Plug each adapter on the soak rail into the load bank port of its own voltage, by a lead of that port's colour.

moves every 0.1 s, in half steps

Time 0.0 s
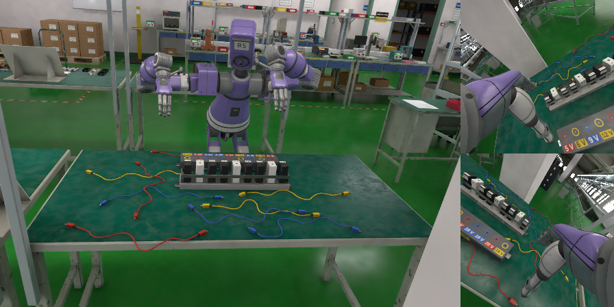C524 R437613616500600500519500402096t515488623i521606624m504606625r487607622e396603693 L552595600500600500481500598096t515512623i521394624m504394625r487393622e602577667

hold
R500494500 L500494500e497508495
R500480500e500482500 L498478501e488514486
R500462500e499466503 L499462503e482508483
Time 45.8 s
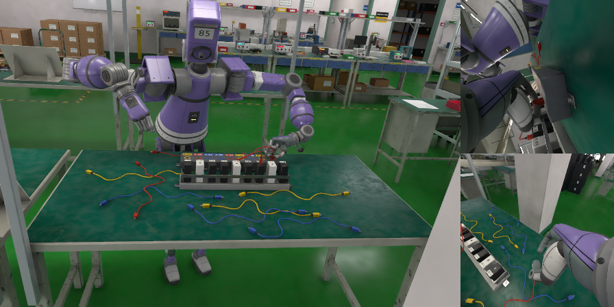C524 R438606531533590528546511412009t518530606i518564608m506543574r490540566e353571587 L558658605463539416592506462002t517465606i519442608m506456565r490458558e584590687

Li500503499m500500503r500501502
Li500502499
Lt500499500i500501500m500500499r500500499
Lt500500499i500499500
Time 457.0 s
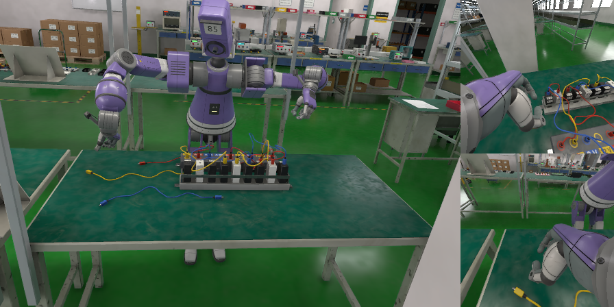C524 R374649580452588506524507597011t517529607i517565608m506544574r490540566e392564609 L577607597455589492476496597009t518470606i517435608m506457574r490460566e613588693

R494506516504516499500
R496508508504510499500
R498504504
hold
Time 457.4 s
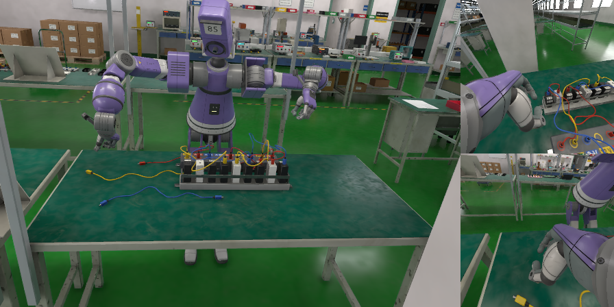C524 R373651582453588511530504595011t517529607i517565608m506544574r490540566e391566609 L577607597455589492476496597009t518470606i517435608m506457574r490460566e613588693

R500500500
hold
B501500500
B510500500
B525499500
B538499499
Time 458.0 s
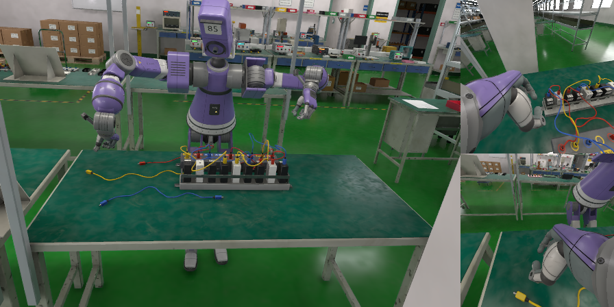C524 R373650578453588510530505595011t517529607i517565608m506544574r490540566e391566604 L577607593455589492476497597009t518470606i517435608m506457574r490460566e614589688

B543499499
B539500499
B525500500
hold
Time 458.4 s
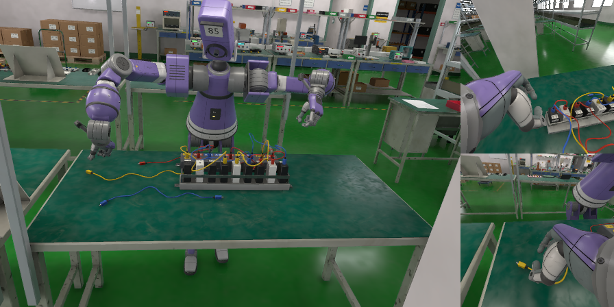C524 R375651560453588512531504595011t517529607i517565608m506544574r490540566e393566588 L579608574455589493476496597009t518470606i517435608m506457574r490460566e616588671

hold
hold
hold
hold
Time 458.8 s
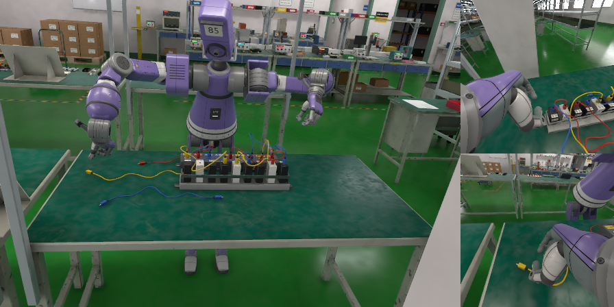C524 R375651562453588511531504595011t517529607i517565608m506544574r490540566e393566589 L578607577455589492476496597009t518470606i517435608m506457574r490460566e615588672

hold
hold
R496508505502504499500 Le501512494
R493518507504508499500
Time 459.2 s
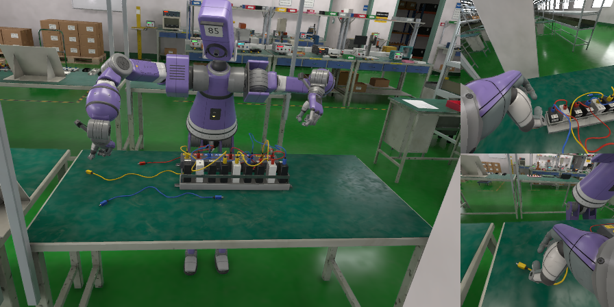C524 R375651562454588512532504595011t517529607i517565608m506544574r490540566e393567589 L578607576455589492476496597009t518470606i517435608m506457574r490460566e616589672

R488534508504510499500
R486546507504512499500
R486552507
R489542505502504499500
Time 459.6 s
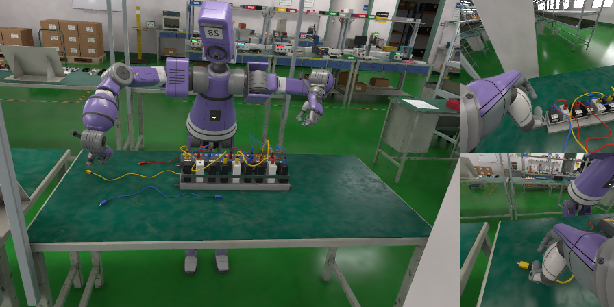C524 R372660564455587518539500592011t517529607i517565608m506544574r490540566e393576586 L578607576455589492476496597009t518470606i517435608m506457574r490460566e616590671

R493530504
R496520501
hold
R500502500
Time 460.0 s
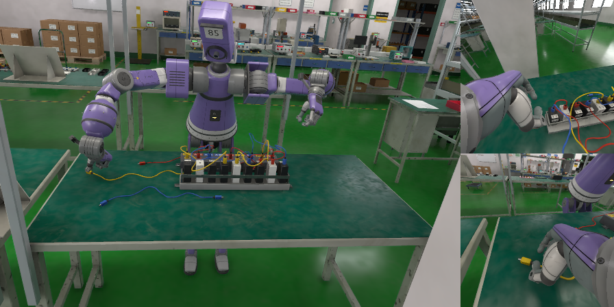C524 R371665564456588519540500592011t517529607i517565608m506544574r490540566e394579585 L578607576455589492476496597009t518470606i517435608m506457574r490460566e616590671

hold
hold
hold
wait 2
R487510506
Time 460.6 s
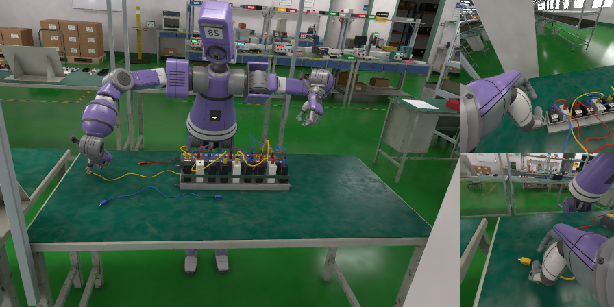C524 R370665564456588519539500592011t517529607i517565608m506544574r490540566e394579585 L578607576455589492476496597009t518470606i517435608m506457574r490460566e616590671

R473522510
R472532511
R479536509
R491528504
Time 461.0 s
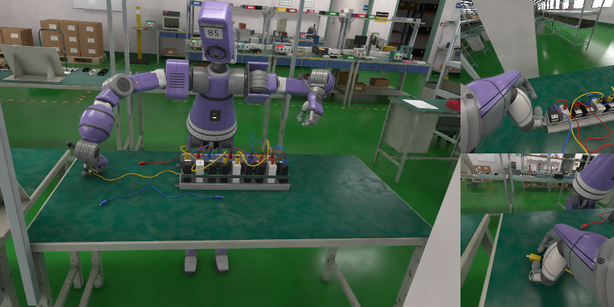C524 R365672567456588519540500592011t517529607i517565608m506544574r490540566e394584585 L578607576455589492476496597009t518470606i517435608m506457574r490460566e616590671

R498516501
R500506500
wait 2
Rt500503500i500497500
Rt500505500i501495500
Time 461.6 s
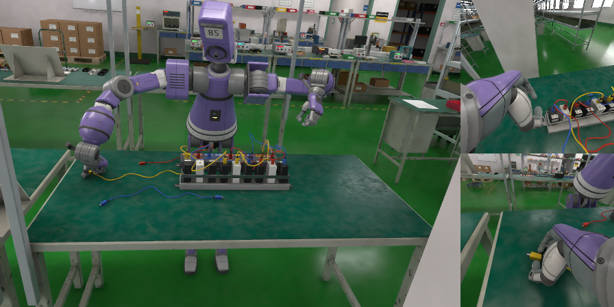C524 R365673566456588519539500592010t518529606i517565608m506544574r490540566e394586585 L578607576455589492476496597009t518470606i517435608m506457574r490460566e616590671

hold
Ri501495500
Ri500495500
Rt499501500i500495500
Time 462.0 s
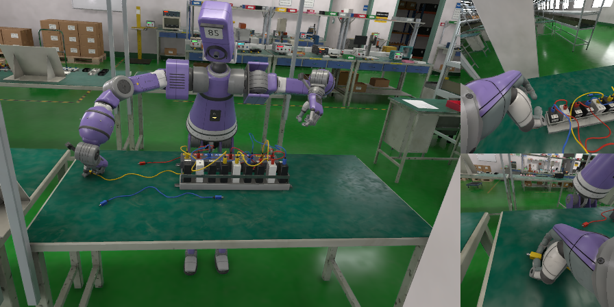C524 R365673566456588519539500592003t518533606i519559608m506544574r490540566e394586585 L578607576455589492476496597009t518470606i517435608m506457574r490460566e616590671

Rt500500499i500497499
Rt501508495i502492495m500500497r500500498
Rt502515491i503486490r500500497
Rt501513494i502489493m500500497r500500497
